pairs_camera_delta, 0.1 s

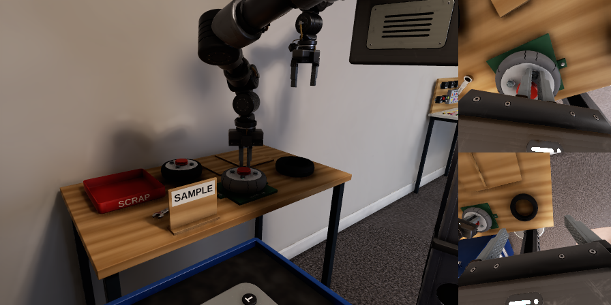R 285 -264 1117, -1 95 30, 76 -19 62, 110. L 53 42 991, -1 95 30, 100 0 2, 13. Base. Camera 1255, 1 -95 -30

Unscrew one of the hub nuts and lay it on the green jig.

R: position x=+0 y=+0 z=+0 | L: position x=-1 y=+0 z=+0 rotation rx=+0.3 ry=-23.8 rz=-7.6 grip=-3 | base forward=+0 left=+0 turn_left=+0.0
